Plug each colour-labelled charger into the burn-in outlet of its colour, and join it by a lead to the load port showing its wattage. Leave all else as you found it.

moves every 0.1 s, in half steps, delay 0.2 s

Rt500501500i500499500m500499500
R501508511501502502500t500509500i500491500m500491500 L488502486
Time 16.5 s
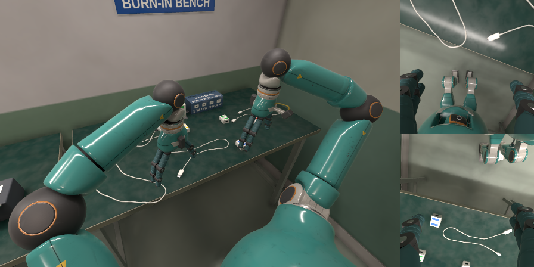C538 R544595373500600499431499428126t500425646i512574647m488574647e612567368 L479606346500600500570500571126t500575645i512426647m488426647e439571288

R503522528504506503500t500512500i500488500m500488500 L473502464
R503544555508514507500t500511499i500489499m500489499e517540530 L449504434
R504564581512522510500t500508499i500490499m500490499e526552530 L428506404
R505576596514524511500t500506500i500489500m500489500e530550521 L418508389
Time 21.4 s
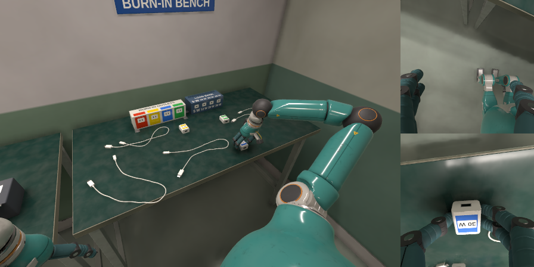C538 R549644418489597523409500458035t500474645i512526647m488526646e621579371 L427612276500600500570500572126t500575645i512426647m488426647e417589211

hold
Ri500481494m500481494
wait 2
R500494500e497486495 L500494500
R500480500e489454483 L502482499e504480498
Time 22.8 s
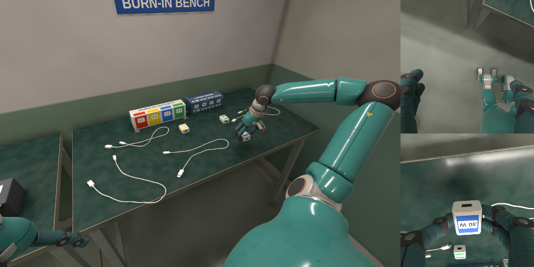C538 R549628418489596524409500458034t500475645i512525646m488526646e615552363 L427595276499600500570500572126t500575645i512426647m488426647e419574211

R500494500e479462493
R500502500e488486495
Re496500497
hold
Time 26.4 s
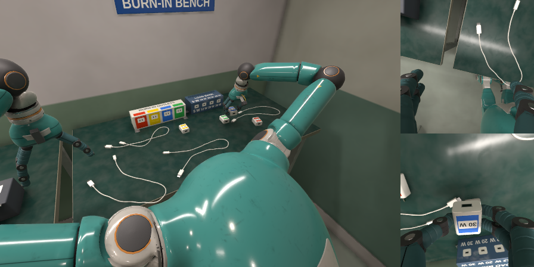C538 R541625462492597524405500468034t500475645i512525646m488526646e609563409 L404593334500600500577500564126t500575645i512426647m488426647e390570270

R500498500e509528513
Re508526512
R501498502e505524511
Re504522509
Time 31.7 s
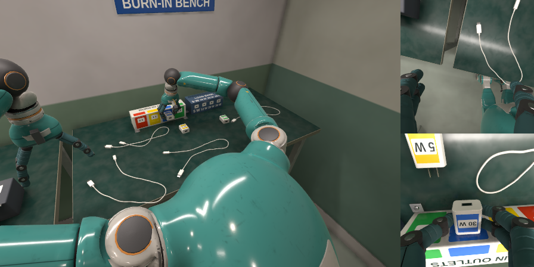C538 R457634464485597520413497450033t500475645i512525646m488525646e538591445 L405593334500600500577500564126t500575645i512426647m488426647e390570270

R500498500
hold
hold
R500498500
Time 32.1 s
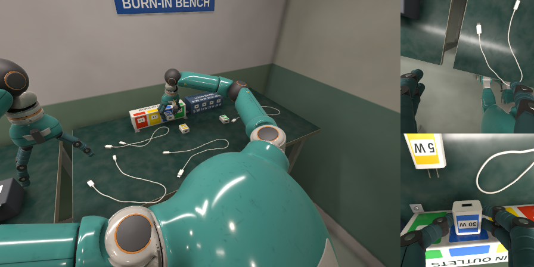C538 R457634463484597521413496451033t500475645i512525646m488525646e539591445 L404593334500600500577500564126t500575645i512426647m488426647e390570270

R501500497t500518494i500485496m500486496
Rt500506498i500495499m500495499
R500500500t500499500i500501500m500501500
Rt500498500i500502500m500502500
Rt500497500i500503500m500503500
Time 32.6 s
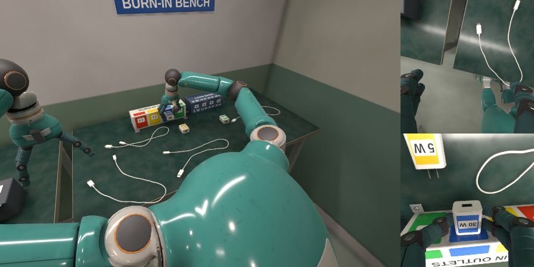C538 R457634463484596521413496451037t500473645i512527647m488527646e540591445 L404593334500600500577500564126t500575645i512426647m488426647e390570270

Rt500496500i500504500m500504500
Rm500503500
hold
R500496500t500498500m500501500e502490499
R504484494m500501500
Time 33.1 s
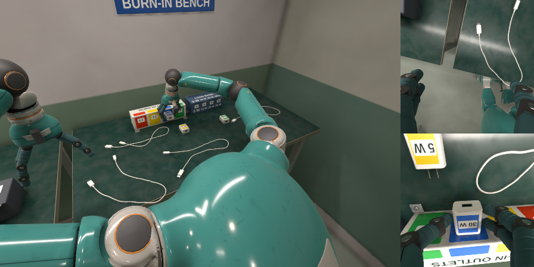C538 R457634463484596521413496451044t500469645i512531647m488530646e540591445 L404593334500600500577500564126t500575645i512426647m488426647e390570270

R511468486t500495501i500504500m500504500
R529456468501500497500m500504500
R552456452501498497500
R568486444503498496500m500502500
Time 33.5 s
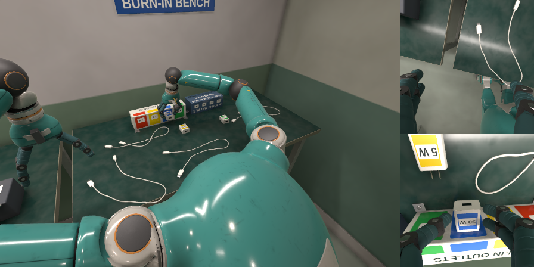C538 R459630461484596521413496451050t500466645i512533647m488533646e542587445 L404593334500600500577500564126t500575645i512426647m488426647e390570270

R575518445503498496500
R561528456500498496500
R543524470
R521514483499498498500
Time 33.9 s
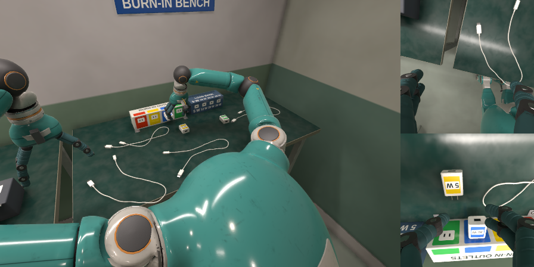C538 R473629450486596522414499449054t500464646i512535647m488535646e555587445 L404593334500600500577500564126t500575645i512426647m488426647e390570270

hold
hold
hold
R503516505500504500500
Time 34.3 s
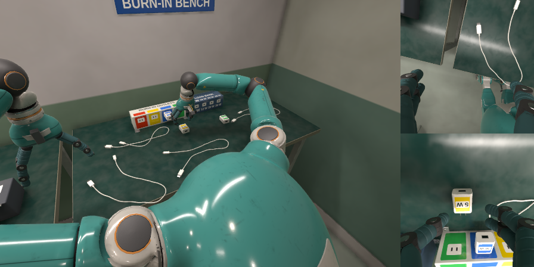C538 R477631447486597522414500448054t500464646i512535647m488535646e557587445 L404593334500600500577500564126t500575645i512426647m488426647e390570270

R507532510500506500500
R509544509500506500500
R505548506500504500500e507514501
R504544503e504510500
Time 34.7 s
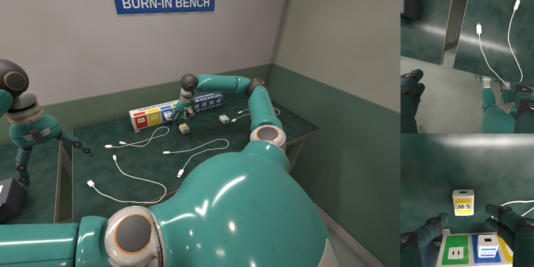C538 R478635448487597522413500451054t500464646i512535647m488535646e559589446 L404593334500600500577500564126t500575645i512426647m488426647e390570270

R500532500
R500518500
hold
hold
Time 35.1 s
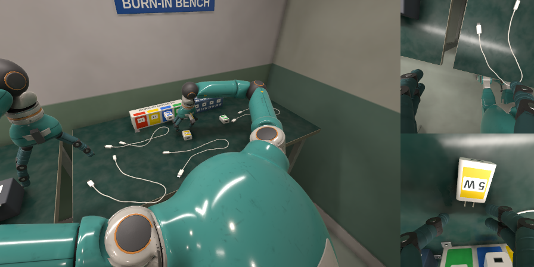C538 R478644448488597523412500452054t500464646i512535647m488535646e559591446 L404593334500600500577500564126t500575645i512426647m488426647e390570270

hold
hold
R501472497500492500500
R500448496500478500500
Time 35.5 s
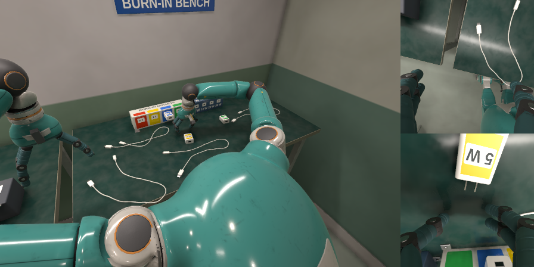C538 R478644448488597523412500452054t500464646i512535647m488535646e559591446 L404593334500600500577500564126t500575645i512426647m488426647e390570270

R499450489502450499500
R499466485502424499500
R500480482502412499500
R500490482500408500500
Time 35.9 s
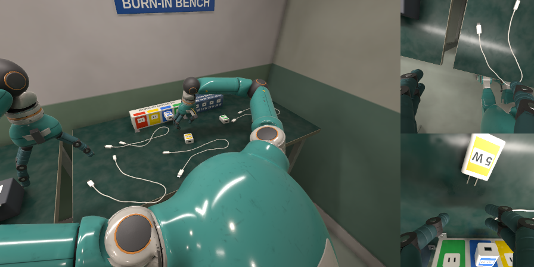C538 R478635446482597519428500431054t500464646i512535647m488535646e563588445 L404593334500600500577500564126t500575645i512426647m488426647e390570270

R499496480500408500500e519502497
R497498481503408501500e508500498
R497498481503408501500
R497500481502408499500
